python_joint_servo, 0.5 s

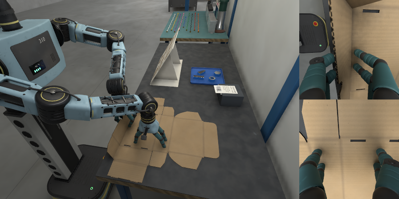R joints 72 4 -91 39 80 -74 -143, 581 -73 814, 0 0 -100, -100 1 0, 112, tips 18 -66 131, 19 66 131, -19 66 131, -19 -66 132. L joints 76 17 -104 90 70 -71 -103, 442 15 820, 9 0 -100, 100 -2 9, 21, tips 19 18 131, 19 -19 132, -19 -19 132, -19 17 131. Torso joints 722. Base. Camera 719 -545 1435, -20 76 -62, 98 21 -6
right.servo_j([1.248, 0.066, -1.592, 0.680, 1.397, -1.292, -2.492])
right.gripper.move(0.112)
right.move_thumb(0.018, -0.066, 0.131)
right.move_index(0.019, 0.066, 0.131)
right.move_middle(-0.019, 0.066, 0.131)
right.move_ring(-0.019, -0.066, 0.132)
left.servo_j([1.319, 0.296, -1.807, 1.572, 1.225, -1.247, -1.793])
left.gripper.move(0.021)
left.move_thumb(0.019, 0.018, 0.131)
left.move_index(0.019, -0.019, 0.132)
left.move_middle(-0.019, -0.019, 0.132)
left.move_ring(-0.019, 0.017, 0.131)
torso.move(0.722)
base.move(0.000, 0.000, 0.000)

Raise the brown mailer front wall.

right.servo_j([1.234, 0.047, -1.595, 0.640, 1.397, -1.283, -2.517])
right.gripper.move(0.101)
right.move_thumb(0.018, -0.063, 0.132)
right.move_index(0.019, 0.061, 0.133)
right.move_middle(-0.019, 0.061, 0.133)
right.move_ring(-0.019, -0.060, 0.133)
left.servo_j([1.317, 0.291, -1.806, 1.558, 1.228, -1.245, -1.802])
left.gripper.move(0.020)
left.move_index(0.019, -0.019, 0.131)
left.move_ring(-0.019, 0.018, 0.131)
